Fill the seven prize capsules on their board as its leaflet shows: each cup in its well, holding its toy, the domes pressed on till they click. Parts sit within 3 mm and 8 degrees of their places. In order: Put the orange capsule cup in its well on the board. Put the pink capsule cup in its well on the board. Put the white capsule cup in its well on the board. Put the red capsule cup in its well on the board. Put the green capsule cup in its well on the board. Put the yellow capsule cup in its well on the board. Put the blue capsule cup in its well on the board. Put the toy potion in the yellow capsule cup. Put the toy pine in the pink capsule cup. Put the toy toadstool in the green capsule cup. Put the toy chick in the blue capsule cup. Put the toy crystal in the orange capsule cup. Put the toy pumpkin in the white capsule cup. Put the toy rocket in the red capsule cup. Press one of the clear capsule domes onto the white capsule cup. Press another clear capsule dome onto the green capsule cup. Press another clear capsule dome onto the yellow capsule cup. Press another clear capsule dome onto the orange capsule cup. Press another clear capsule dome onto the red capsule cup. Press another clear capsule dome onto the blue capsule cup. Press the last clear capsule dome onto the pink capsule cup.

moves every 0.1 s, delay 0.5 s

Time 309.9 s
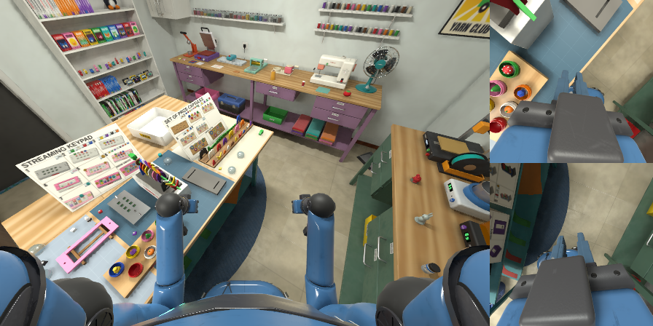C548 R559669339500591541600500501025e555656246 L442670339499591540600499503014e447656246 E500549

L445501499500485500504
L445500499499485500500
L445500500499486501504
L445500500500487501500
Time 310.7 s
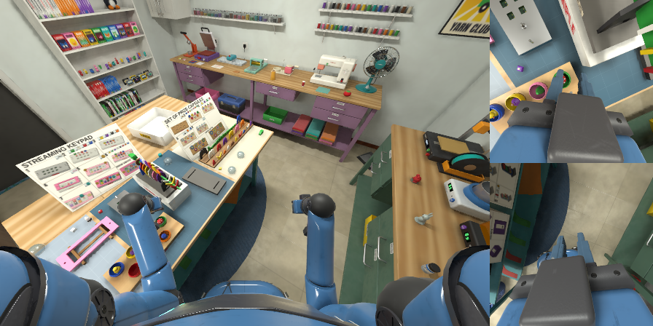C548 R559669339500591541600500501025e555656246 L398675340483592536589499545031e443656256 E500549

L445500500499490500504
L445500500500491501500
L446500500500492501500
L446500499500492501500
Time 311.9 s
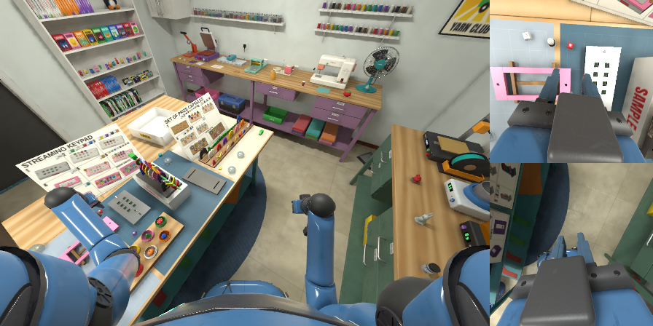C548 R559669339500591541600500501025e555656246 L326677339470592524561499579046e407641279 E500549

L499502501
L501500500500500500500
hold
hold
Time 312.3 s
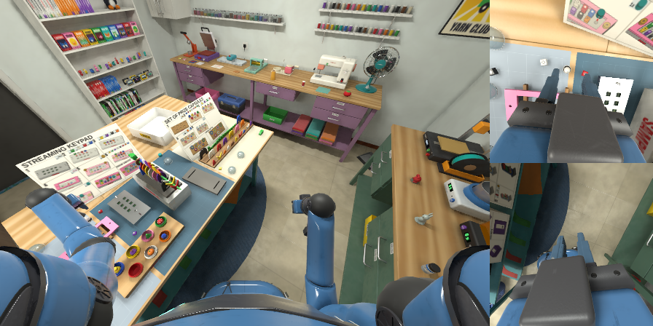C548 R559669339500591541600500501025e555656246 L307682339468592522555500584046e393630283 E500549

hold
hold
L501500501
hold
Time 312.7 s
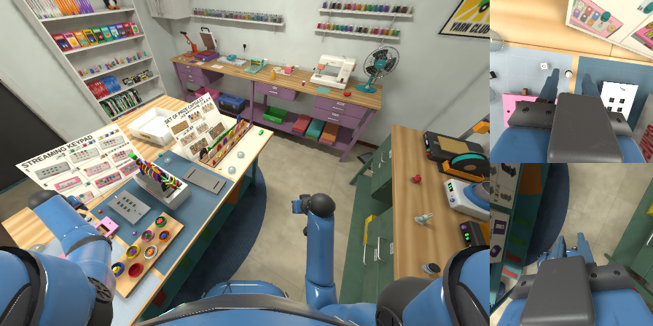C548 R559669339500591541600500501025e555656246 L305684339467592521554500584046e392629284 E500549

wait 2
L498508499500500500497
L496516499
L496518500
L498517500
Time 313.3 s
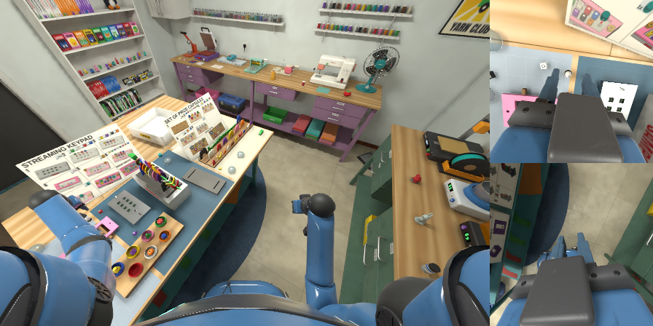C548 R559669339500591541600500501025e555656246 L305685339467592521554500584046e392629284 E500549

L500516500500500500497
L501514500
L501507500500500500497
L500502500
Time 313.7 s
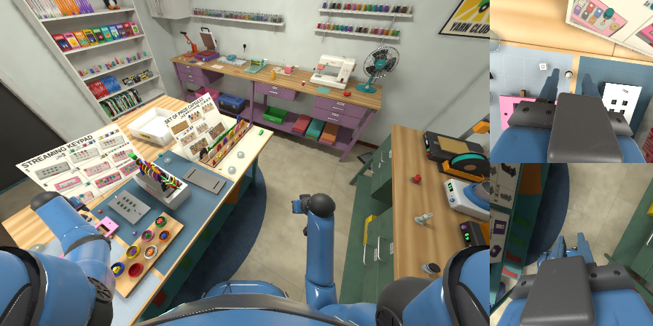C548 R559669339500591541600500501025e555656246 L304688339467592521554500584046e391628284 E500549

L500499500500500500497
L500499500
L500500500500500500497
hold
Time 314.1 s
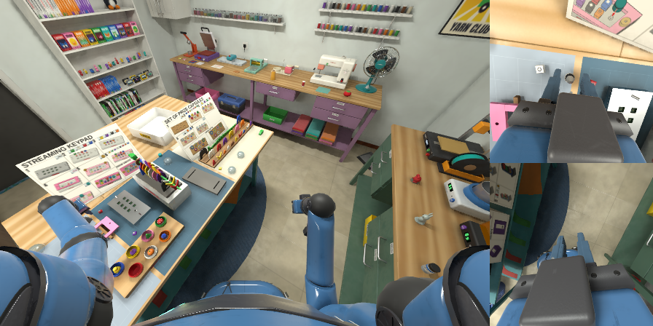C548 R559669339500591541600500501025e555656246 L304696339468592521554500584040e390626285 E500549

L500499500500500500497
L500499500
L500500500500500500497
hold
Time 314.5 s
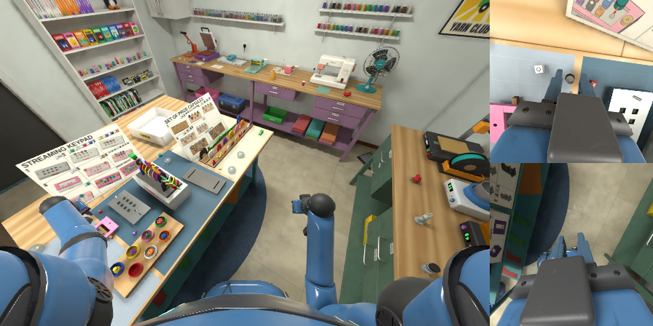C548 R559669339500591541600500501025e555656246 L304696339468592521554500584034e390626285 E500549

L500499500500500500497
hold
L500500499500500500497
hold
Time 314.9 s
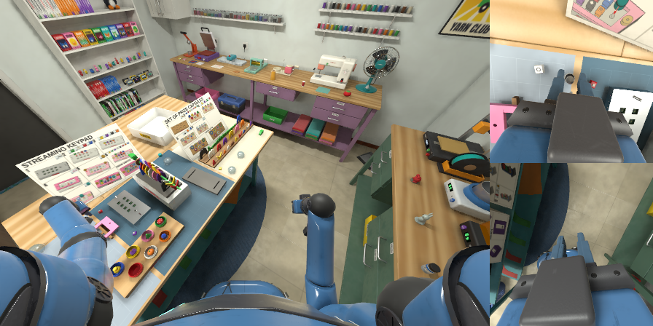C548 R559669339500591541600500501025e555656246 L304696339468592521554500584028e389626285 E500549

L500500500500500500497
hold
L500499500500500500497
hold
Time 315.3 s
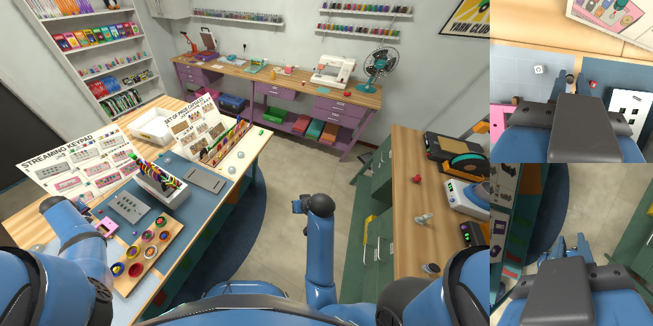C548 R559669339500591541600500501025e555656246 L304696339468592521554500584022e389625285 E500549

hold
L500495500
L501486500
L501475500
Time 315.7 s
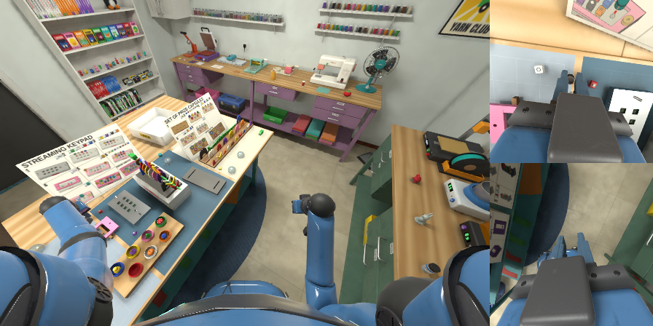C548 R559669339500591541600500501025e555656246 L304696339468592521554500584016e389625285 E500549

L500466500
L500465500
L500472500
L500483500
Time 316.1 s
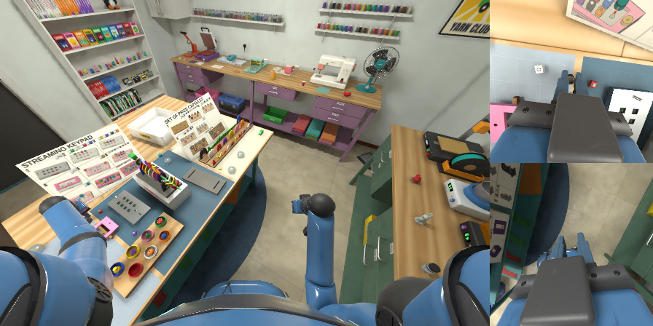C548 R559669339500591541600500501025e555656246 L304695339468592521554500584015e390626285 E500549

L499493500
hold
hold
hold
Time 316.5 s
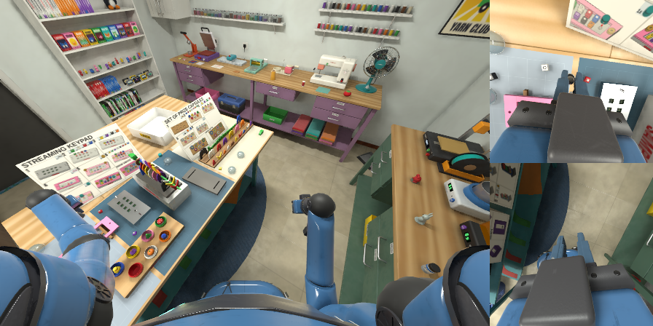C548 R559669339500591541600500501025e555656246 L304682339467592521554500584015e391628284 E500549

L512498500500501500500
L526496500500503500500
L539495500500504501500
L547495500501505501500
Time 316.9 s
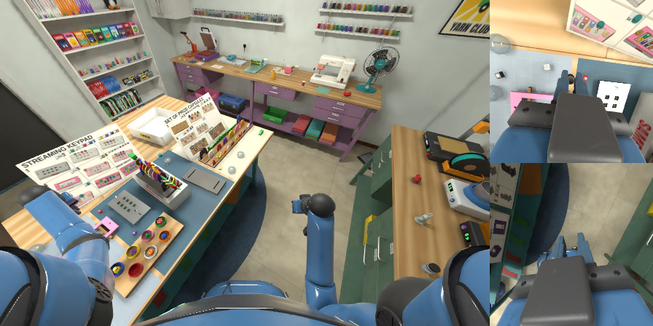C548 R559669339500591541600500501025e555656246 L304678339468592521554500584015e391627285 E500549

L551495500500506500500
L552496499500507500500
L553497499500507500500
L553497499500507499500
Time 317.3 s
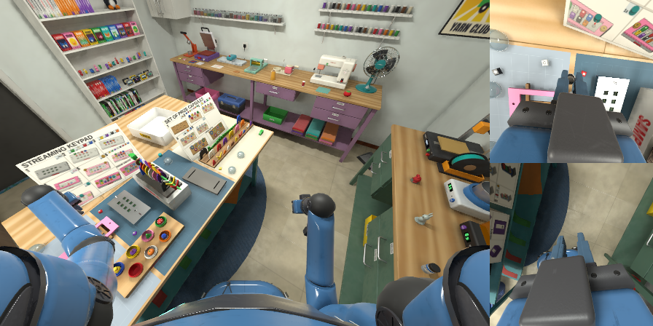C548 R559669339500591541600500501025e555656246 L309677339468592521555500583015e395631283 E500549

L553497500500508499500
L553497499500509500500
L553498499500509500500
L553498499500509500500
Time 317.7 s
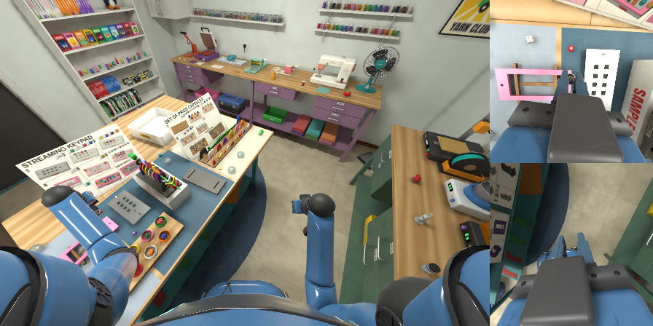C548 R559669339500591541600500501025e555656246 L331675339469592525562500578015e410643278 E500549

L553498499500510500500
L553498499500511499500
L553498499500511499500
L554497499500512500500
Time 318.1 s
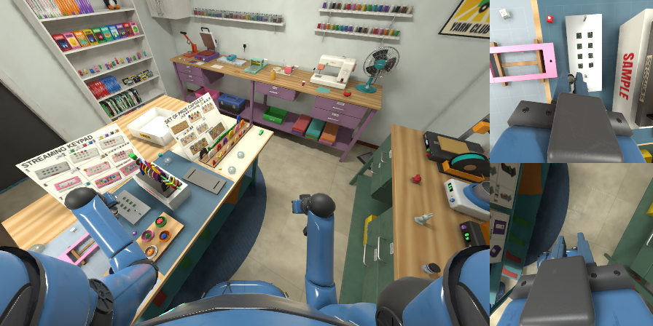C548 R559669339500591541600500501025e555656246 L354673339472592528571500570015e424650271 E500549

L554497499500513500500
L553498499500514499500
L554498499500514499500
L554498499500515500500
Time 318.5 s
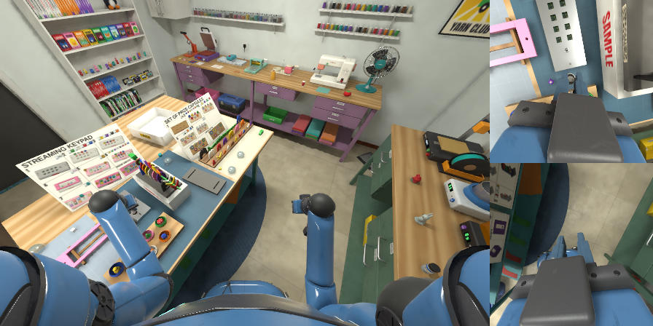C548 R559669339500591541600500501025e555656246 L377672338476592532581500559015e436654263 E500549

L554498500501516500500
L553498500501516499500
L550498499500516499500
L546498499500515500500
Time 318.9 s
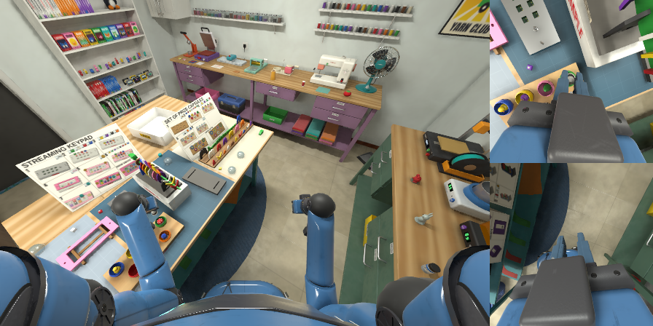C548 R559669339500591541600500501025e555656246 L400671338482591536590501543015e444656255 E500549

L539498499500513500500
L530499500500510499500
L516500500500506499500
L505500500
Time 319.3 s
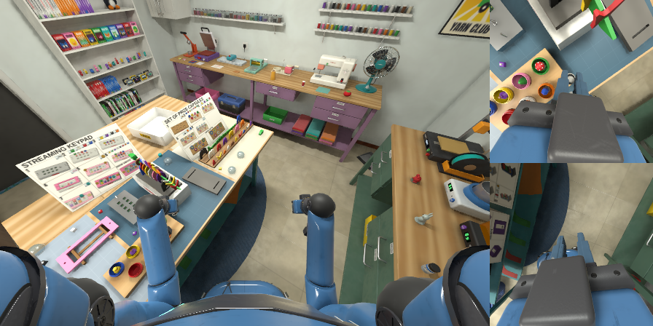C548 R559669339500591541600500501025e555656246 L424670337491591540598501521015e448656247 E500549

hold
hold
B497501500
B490504499
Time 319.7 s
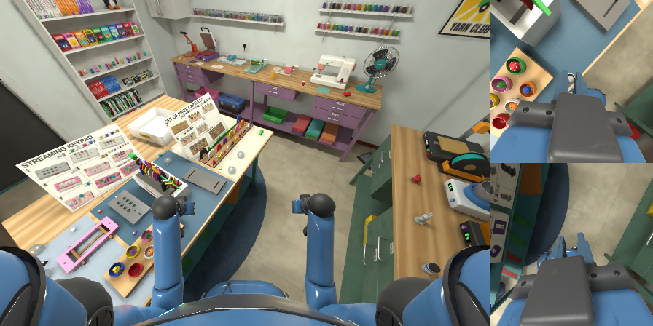C548 R559669339500591541600500501025e555656246 L441669337498591541600501502015e448656244 E500549

B479509499
B469514499
B460518499
B453520499
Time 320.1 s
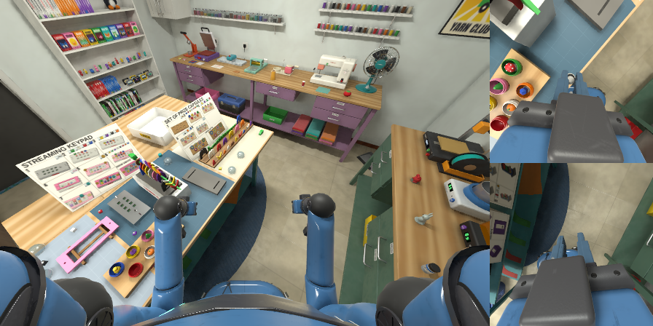C548 R559669339500591541600500501025e555656246 L442669337499591541600500500015e448656244 E500549

B448522499
B447523499
B448523498
B451521498
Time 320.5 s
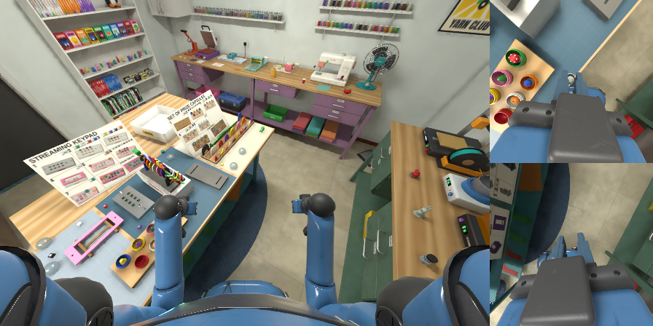C549 R559669339500591541600500501025e555656247 L442669336499591540600501500015e448656245 E500549

B456519499
B464516499
B473512499
B483507500
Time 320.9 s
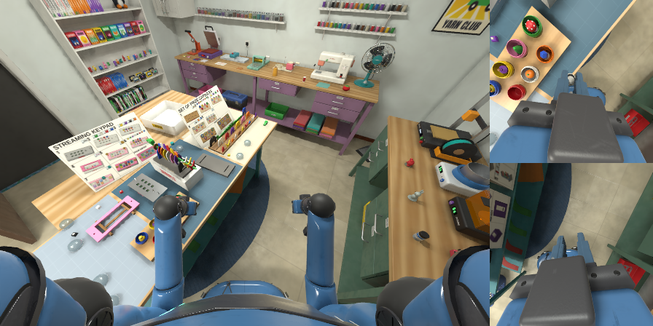C548 R559669339500591541600500501025e556656250 L442669337500591541600500500015e449656247 E500549

hold
hold
hold
hold
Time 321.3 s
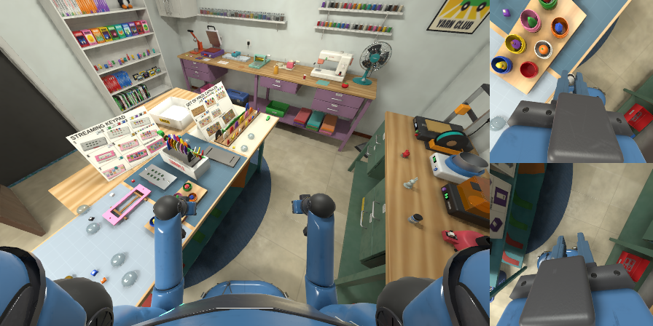C548 R559669340500591542600500501025e556656249 L443669338500591541600500500015e449656247 E500549

hold
hold
hold
hold
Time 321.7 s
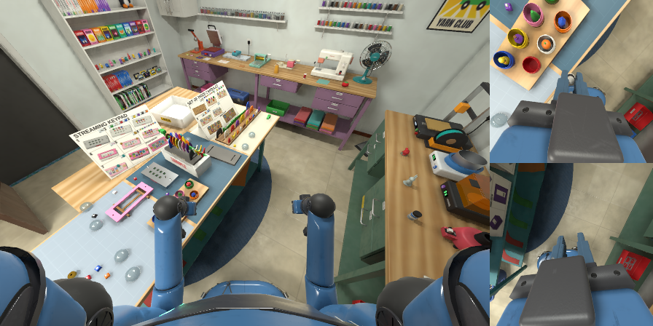C548 R559669339500591541600500501025e555656246 L442669337500591541600500500015e447656244 E500549

hold
L490503501500496500500
L478507501500492500500
L466510502499488500500
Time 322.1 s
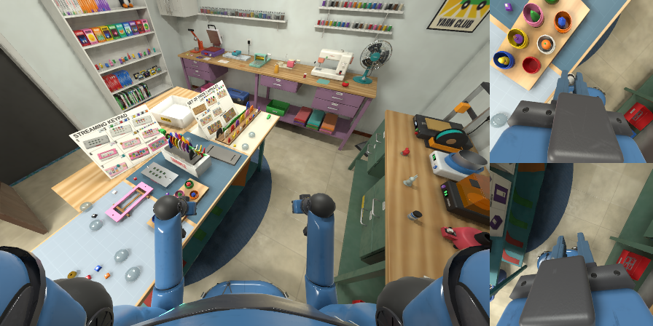C548 R559669339500591541600500501025e555656247 L442669337500591541600500500015e448656245 E500549

L458513503499485500500
L455514504499484500500
L458513503499485500500
L467510502500488500500
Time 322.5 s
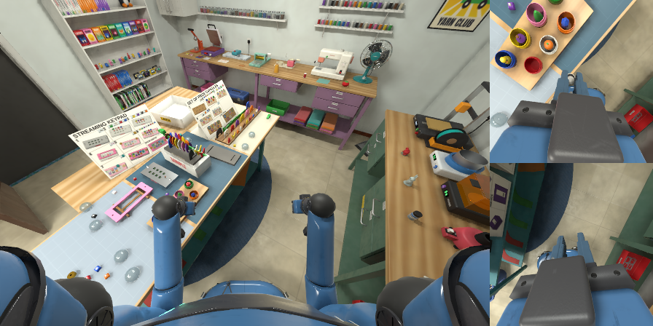C548 R559669339500591541600500501025e555656246 L439670337498591541600500505015e447656244 E500549

L478507501500492500500
L489503501
L496500501500499501500
hold
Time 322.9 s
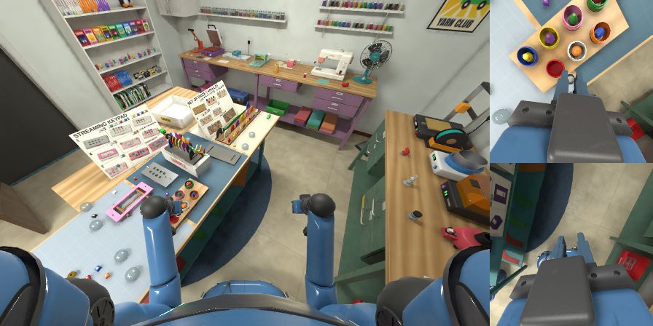C548 R559669339500591541600500501025e555656246 L421676339490592538597500526015e448656246 E500549

hold
L500509499
L500518499501500500500
L500521499
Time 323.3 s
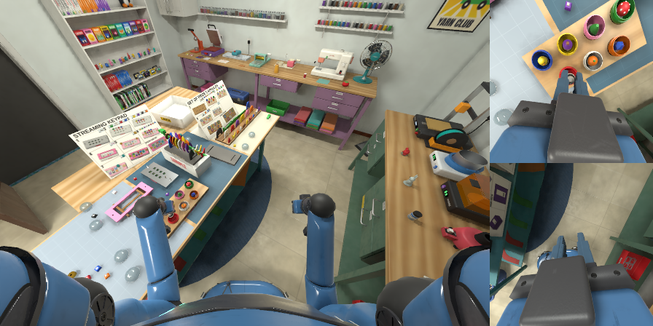C548 R559669339500591541600500501025e555656246 L413679339487592537594500535015e447656249 E500549

L500519499
L500514499
L500509500
L500505500
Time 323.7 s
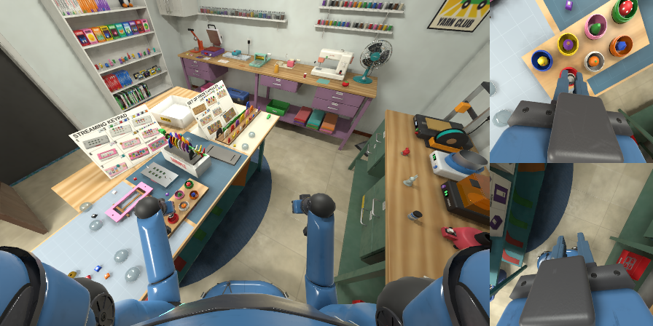C548 R559669339500591541600500501025e555656246 L413681339486592537594500535015e447656248 E500549

L500502500500500500506
hold
hold
hold
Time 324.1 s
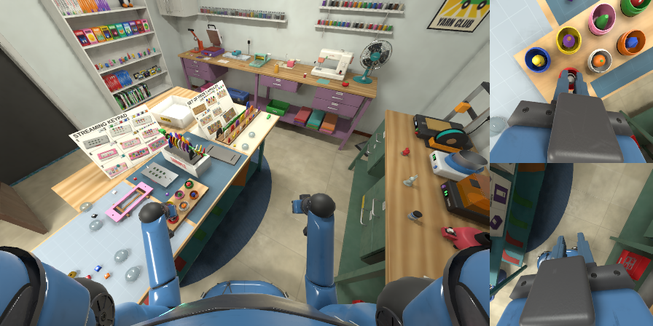C548 R559669339500591541600500501025e555656246 L413689339486592537594500535015e449656245 E500549

hold
hold
L500499500
L500494500
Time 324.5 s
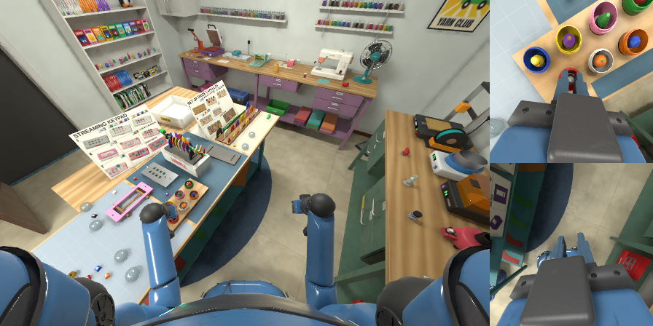C548 R559669339500591541600500501025e555656246 L413690339486592537594500535015e449656245 E500549

L500487500
L500483499
L500482500
L500484500
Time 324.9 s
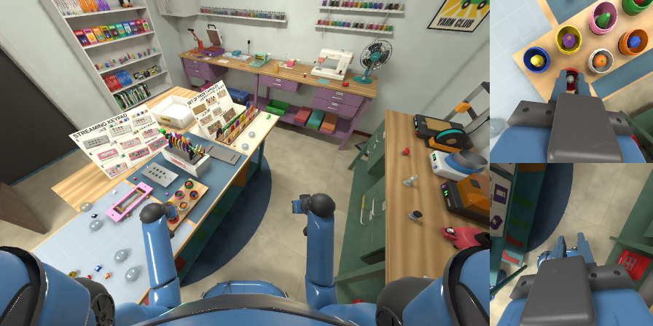C548 R559669339500591541600500501025e555656246 L413690339486592537594500535021e449656245 E500549

L500487500
L500493500
L500498500
hold
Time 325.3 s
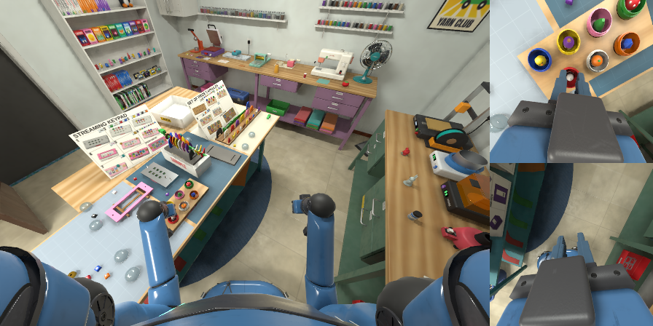C548 R559669339500591541600500501025e555656246 L413684339486592537594500535021e448656246 E500549

hold
hold
hold
L500499499
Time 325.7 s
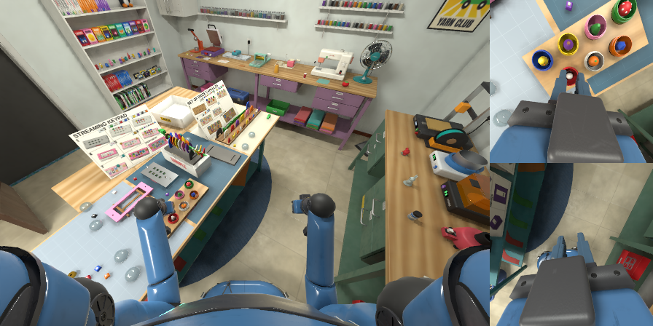C548 R559669339500591541600500501025e555656246 L413680339486592537594500535021e448656248 E500549

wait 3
L488500499499497500505
L475500498498495500513
L465499497498493500500
L457499496497492500513
L452499496497492499500
L451499496497492499508
